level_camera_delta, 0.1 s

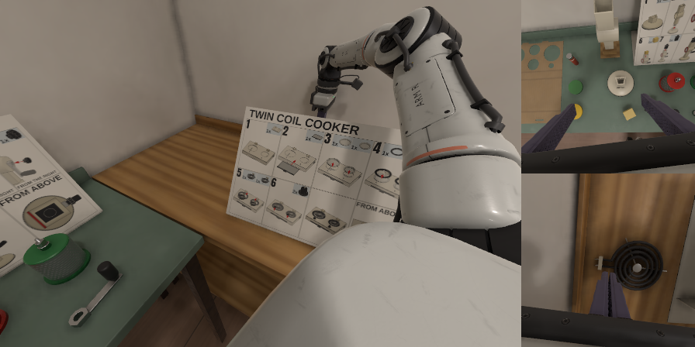R 213 328 650, 0 100 0, -48 0 -88, 2. L -534 112 -176, -36 93 10, 36 4 93, 128. Base. Head -48 37. Camera 427, 0 61 80, 100 0 0

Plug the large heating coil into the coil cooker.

R500526500500499500504
